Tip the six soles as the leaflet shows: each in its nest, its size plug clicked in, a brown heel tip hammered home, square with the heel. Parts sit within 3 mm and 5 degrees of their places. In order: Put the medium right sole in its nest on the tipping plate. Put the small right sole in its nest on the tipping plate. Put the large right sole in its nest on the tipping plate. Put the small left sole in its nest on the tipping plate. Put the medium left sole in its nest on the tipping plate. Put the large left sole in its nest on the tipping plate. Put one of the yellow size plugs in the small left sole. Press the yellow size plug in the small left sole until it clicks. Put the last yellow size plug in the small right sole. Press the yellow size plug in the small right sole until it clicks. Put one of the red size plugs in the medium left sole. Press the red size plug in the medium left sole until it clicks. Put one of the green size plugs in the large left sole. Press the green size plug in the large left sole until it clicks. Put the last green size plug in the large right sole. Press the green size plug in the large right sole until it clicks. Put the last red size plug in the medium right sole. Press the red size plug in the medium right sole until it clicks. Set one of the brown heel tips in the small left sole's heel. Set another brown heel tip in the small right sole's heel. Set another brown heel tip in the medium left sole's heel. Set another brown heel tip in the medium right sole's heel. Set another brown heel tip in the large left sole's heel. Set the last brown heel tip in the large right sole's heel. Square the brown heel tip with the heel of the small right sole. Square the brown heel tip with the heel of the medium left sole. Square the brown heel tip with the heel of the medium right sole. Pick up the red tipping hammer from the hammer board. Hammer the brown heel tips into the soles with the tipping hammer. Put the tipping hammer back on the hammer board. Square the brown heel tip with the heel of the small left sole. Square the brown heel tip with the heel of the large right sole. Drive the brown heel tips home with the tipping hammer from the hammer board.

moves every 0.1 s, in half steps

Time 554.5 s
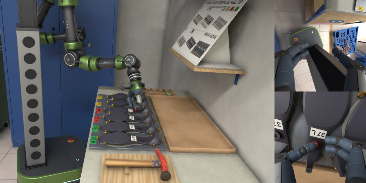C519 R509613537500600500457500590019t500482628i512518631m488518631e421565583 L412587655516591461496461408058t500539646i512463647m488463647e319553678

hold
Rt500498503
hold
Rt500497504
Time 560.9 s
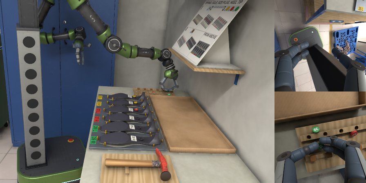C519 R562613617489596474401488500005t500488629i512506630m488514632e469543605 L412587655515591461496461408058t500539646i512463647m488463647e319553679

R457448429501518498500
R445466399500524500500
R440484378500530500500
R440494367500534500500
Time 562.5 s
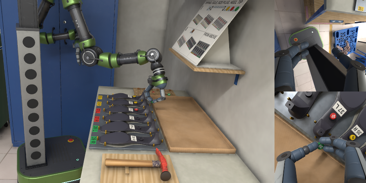C519 R530604536479597490424490565005t500487630i512506630m488513631e446558577 L412587655515591461496461408058t500539646i512463647m488463647e319553678

R449498360500534500500
R449498360501536498500
R449498360501536498500
R449500360499536497500
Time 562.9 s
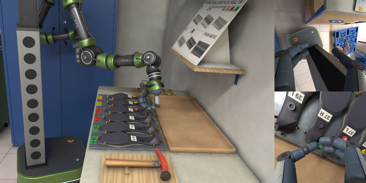C519 R523604516478597494436490576005t500487630i512506630m488513631e447557569 L412587655516591461496461408058t500539646i512463647m488463647e319553678

R450502363499534497500
R451510367501534498500
R459524390501528498500
R470540424
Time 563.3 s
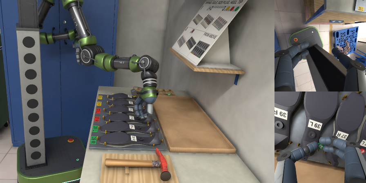C519 R515605492478598500454490588005t500487630i512506630m488513631e449553559 L412587655516591461496461408058t500539646i512463647m488463647e319553678

R483542461498510499500m500495497
R491528484
hold
hold
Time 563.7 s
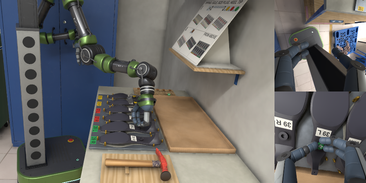C519 R513611487478598500458490590005t500487630i512506630m488513631e450552556 L412587655516591461496461408058t500539646i512463647m488463647e319553678

R497500501
hold
hold
R497498501508500497500
R497498501517502496500
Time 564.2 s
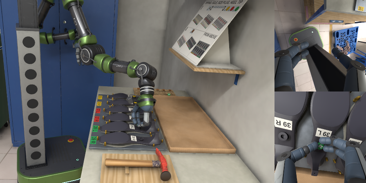C519 R513611487479598501458490590005t500487630i512506630m488513631e450552556 L412587655515591461496461408058t500539646i512463647m488463647e319553678

R497498501524502494500
R498500499526502493500
R498504499519502495500
R497508501512502496500
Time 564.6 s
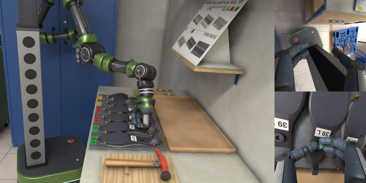C519 R513612487481597512458481589005t500487630i512506630m488513631e451550552 L412587655516591461496461408058t500539646i512463647m488463647e319553678

R497508501
R499504502503500499500
R497500501
hold
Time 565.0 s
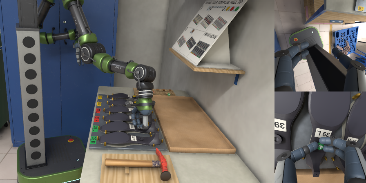C519 R513613488482597516459478588005t500487630i512506630m488513631e451549551 L412587655516591461496461408058t500539646i512463647m488463647e319553678

hold
Rt500501500m500498499
Rt500499500m500499500
Rt500498500i500502500m500502500
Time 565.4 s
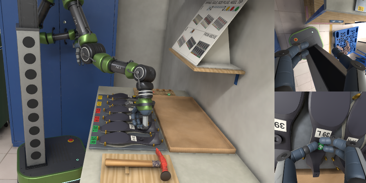C519 R513613487482597516459478588006t500487630i512506630m488513631e451549551 L412587655516591461496461408058t500539646i512463647m488463647e319553678

Rt500497500i500503500m500503500
Rt500496500i500505500m500505500
Rt500495500i500509501m500505500
Ri500508501m500503500
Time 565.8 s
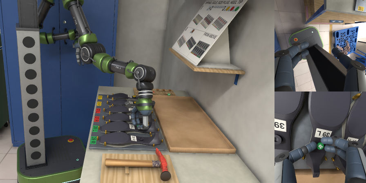C519 R513613488482597516459478588015t500483630i512512630m488517631e451549551 L412587655516591461496461408058t500539646i512463647m488463647e319553678

Ri500506501
Rm500500499
hold
R499492502i500501500
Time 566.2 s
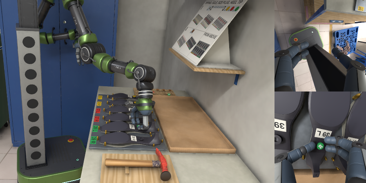C519 R513613488482597516459478588020t500481630i512517631m488518631e451549551 L412587655516591461496461408058t500539646i512463647m488463647e319553678

R499484502
R499482502
R497486501
hold
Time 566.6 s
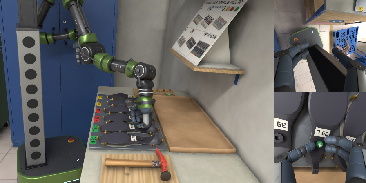C519 R513611488482597516459478588021t500481630i512518631m488518631e451549551 L412587655516591461496461408058t500539646i512463647m488463647e319553678

hold
hold
R499498504496500494500
R496498509489500489500
R493498517482500480500
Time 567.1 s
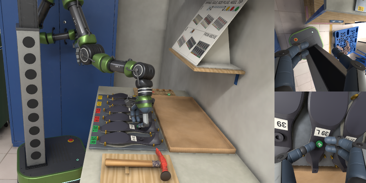C519 R513611488486598513458482589021t500481630i512518631m488518631e450551553 L412587655515591461496461408058t500539646i512463647m488463647e319553678

R490498520477500476500
R490500520479500477500
R492504516482500480500
R496510511488500487500
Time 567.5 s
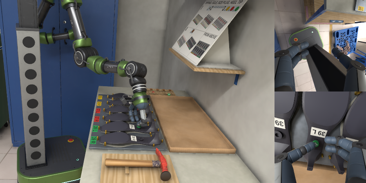C519 R512611491498600502457497590021t500481630i512518631m488518631e441557561 L412587655516591461496461408058t500539646i512463647m488463647e319553678

R497516507
R499520504
R497520501
R497520503
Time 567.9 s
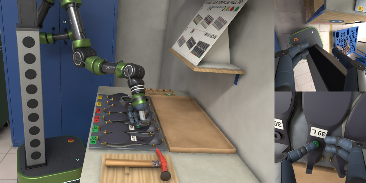C519 R512613491500600499457501590019t500482628i512518631m488518631e439558563 L412587655516591461496461408058t500539646i512463647m488463647e319553678

hold
hold
hold
R499516504t500497503
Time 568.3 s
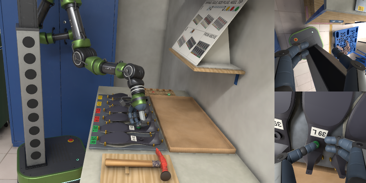C519 R512613491501600499457501590019t500483628i512518631m488518631e439558563 L412587655516591461496461408058t500539646i512463647m488463647e319553678

R498518506
Rt500496504
hold
hold
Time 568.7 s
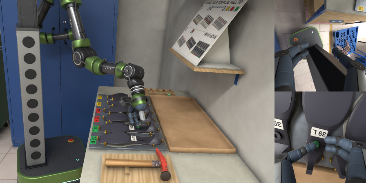C519 R512614491501600499457502590019t500482628i512518631m488518631e439558563 L411587655516591461496461408058t500539646i512463647m488463647e319553678

R498520506t500495505
R498522506
hold
R498522506t500494506
hold
Rt500493506
hold
Rt500492506
R498510506
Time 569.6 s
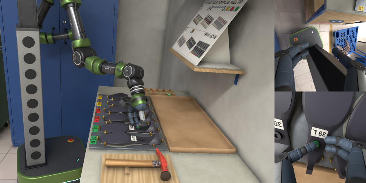C519 R512614490501600498457502590018t500483628i512518631m488518631e439558563 L411587655516590460496461408058t500539646i512463647m488463647e319553678

R498486506t500491507
R501462513506498502500
R504440527506494502500
R509436555506488500500t500496501
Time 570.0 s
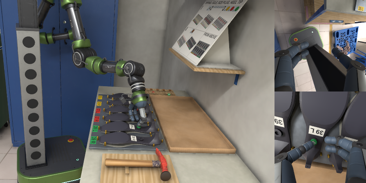C519 R513609492501600500456500590026t500475635i512518631m488518631e439559564 L412587655515591461496461408058t500539646i512463647m488463647e319554678

R511452592509480499500t500504496
R516474620511474498500t500506495
R519488634514472497500
R521496639514470497500t500503498
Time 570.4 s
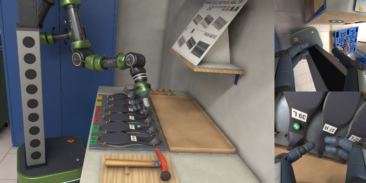C519 R515603509501600505445496584022t500479630i512518631m488518631e435561570 L412587655516591461496461408058t500539646i512463647m488463647e319553678

R522498642516470498500
R522498642516470498500
R522498642516470498500
R520498641514470497500
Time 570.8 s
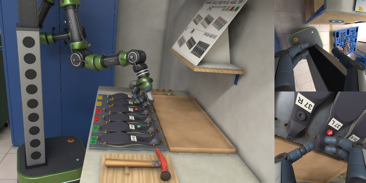C519 R519603531501599513432491573021t500481630i512518631m488518631e431563576 L412587655515591461496461408058t500539646i512463647m488463647e319553679

R521498639514470497500
R520498641514470497500
R523498640514470497500
R523498640516470498500
